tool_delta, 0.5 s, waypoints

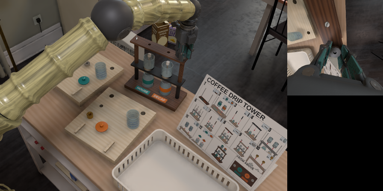R 194 913 1068, 0 100 0, 91 0 41, 29. Base. Camera 2089, 1 75 67, 100 -2 0

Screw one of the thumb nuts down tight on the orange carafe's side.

R499499500500500633491 B500500500
